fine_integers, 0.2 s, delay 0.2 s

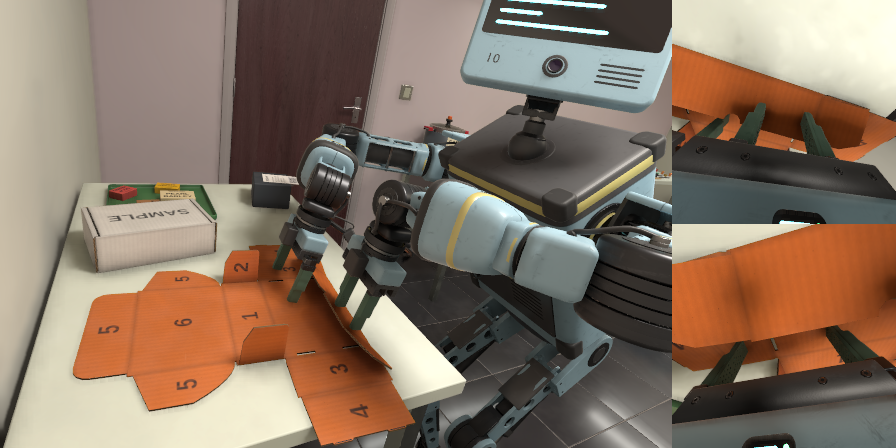R 590 -73 837, 28 0 -96, 2 100 0, 110. L 524 83 864, 23 -5 -97, -4 100 -6, 51. Base. Camera 819 565 1253, -41 -83 -38, -91 38 16
59040,-7344,83679,269,28554,-23,10988,52372,8313,86373,-698,29079,-834,5052,0,0,0

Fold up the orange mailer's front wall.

58873,-7340,81379,-24,28854,0,11000,53466,8391,84119,-712,29217,-880,5050,0,-7,-3
